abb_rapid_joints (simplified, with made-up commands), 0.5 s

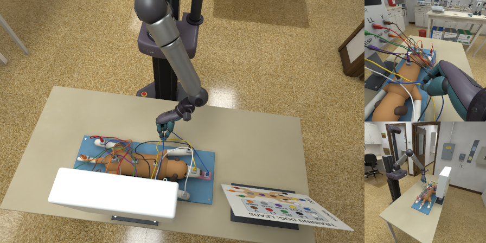R joints -4 48 31 103 98 -71 9, 562 86 171, 54 -3 -84, -7 -100 0, 0, tips 15 41 125, 17 50 125, 7 45 62, -10 43 56, -22 42 51. Torso joints 756. Base. Camera 920 159 1079, -44 0 -90, -12 99 5
MoveAbsJ [-4.3,47.7,31.2,103.0,97.7,-71.1,9.3], v10, fine, tool0;
g_MoveTo 0.0;
Set_thumb [14.6,40.9,124.5];
Set_index [17.0,50.3,125.3];
Set_middle [6.7,45.0,62.4];
Set_ring [-10.4,43.1,55.8];
Set_little [-21.9,41.5,51.1];
Set_torso [755.8];
Set_base [0.0,0.0,0.0];

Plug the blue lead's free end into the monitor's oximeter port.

MoveAbsJ [-5.2,44.2,33.4,101.8,108.7,-79.3,11.7], v80, fine, tool0;
g_MoveTo 0.6;
Set_thumb [16.9,60.4,117.4];
Set_index [19.5,32.9,117.7];
Set_middle [6.7,45.0,62.7];
Set_ring [-10.2,42.8,55.8];
Set_little [-21.2,40.7,51.5];
Set_base [0.1,0.1,0.0];
